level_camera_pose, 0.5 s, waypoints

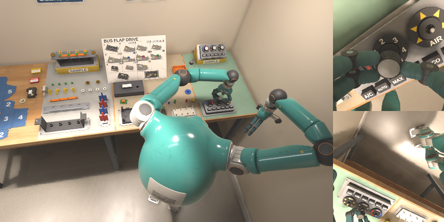R 554 972 588, 0 100 0, -70 0 -71, 126, tips 0 -75 146, 12 74 147, -12 74 147. L 443 1141 864, -3 100 3, 89 3 -45, 21, tips 0 21 129, 12 -17 131, -12 -17 131. Base. Camera 1217, 7 83 55, 100 -8 0
R638743397500600500430500429126t500500500i500500500m500500500 L611785466497600503589503455021t500500500i500500500m500500500 B500500500

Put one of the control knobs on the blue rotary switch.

R639743397 L611789466496600503589505455006t500494498i500507496m500507496
